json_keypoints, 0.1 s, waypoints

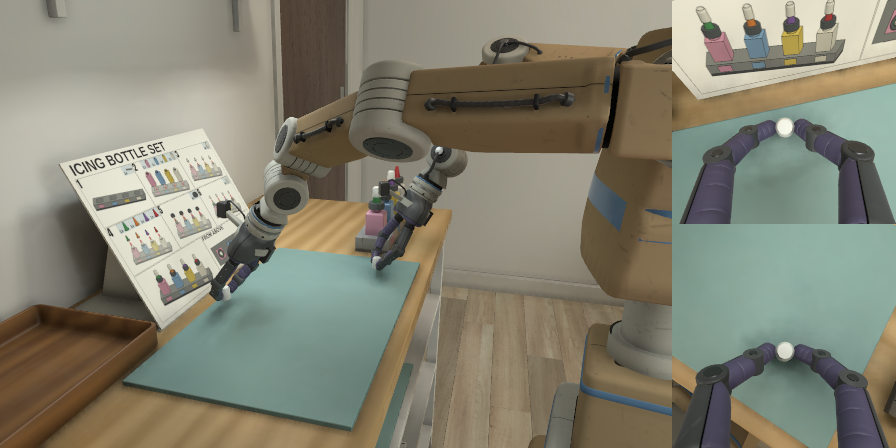R 476 -60 40, 42 35 -84, 64 -77 0, 16, tips 0 -16 146, 0 16 146. L 657 184 39, 55 0 -84, 0 -100 0, 15, tips 0 17 146, 0 -14 146. Base. Camera 108 843 425, 43 -85 -30, -89 -45 0
{"right": {"points": [425.3, -102.5, 140.9, 464.4, -46.8, 40.5, 487.1, -74.2, 40.5], "thumb": [0.0, -15.7, 145.9], "index": [0.0, 16.4, 146.4]}, "left": {"points": [591.8, 184.7, 139.6, 657.2, 167.1, 39.0, 657.3, 201.9, 39.0], "thumb": [0.0, 17.1, 145.6], "index": [0.0, -14.3, 146.4]}, "base": [0.0, 0.0, 0.000]}

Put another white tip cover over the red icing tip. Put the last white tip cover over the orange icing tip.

{"right": {"points": [459.1, -98.1, 191.1, 506.9, -53.1, 90.1, 518.6, -70.0, 90.2], "thumb": [0.0, -11.1, 144.3], "index": [0.0, 9.8, 144.1]}, "left": {"points": [571.9, 163.5, 189.5, 635.8, 153.9, 87.8, 635.7, 174.5, 87.9], "thumb": [0.0, 13.9, 144.6], "index": [0.0, -9.0, 144.7]}, "base": [0.0, 0.2, 0.000]}
